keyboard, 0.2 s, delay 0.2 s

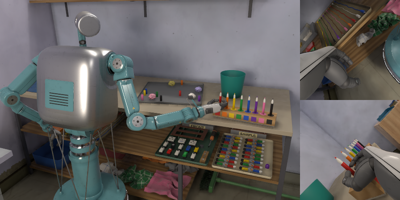R 373 611 1446, 61 -10 78, 78 -8 -62, 6, tips 18 32 106, 18 62 108, 6 44 74. L -676 978 1634, -10 97 -24, -39 -26 -89, 46, tips 15 -16 124, 21 -77 125, 4 -77 125. Base. Camera 1456, -1 38 93, 100 4 0

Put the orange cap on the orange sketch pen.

R> a13 r11 s16 x1
